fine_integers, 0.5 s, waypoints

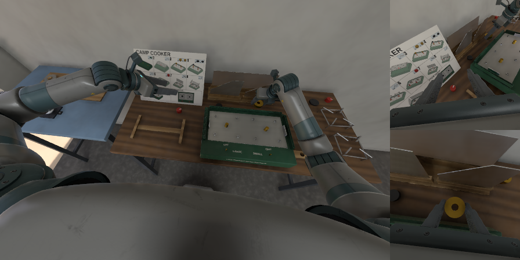R 702 -292 85, 43 0 -90, 2 -100 1, 55. L 577 192 255, 58 -50 -64, -65 -76 1, 71. Base. Head 8 60. Camera 121 10 692, 49 7 -87, 14 -99 0
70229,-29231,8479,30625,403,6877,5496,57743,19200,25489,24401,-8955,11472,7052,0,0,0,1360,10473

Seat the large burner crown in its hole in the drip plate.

68326,-27286,21415,30842,2069,6949,4497,57741,19212,25485,24403,-8955,11471,7052,-3,6,0,1360,10473
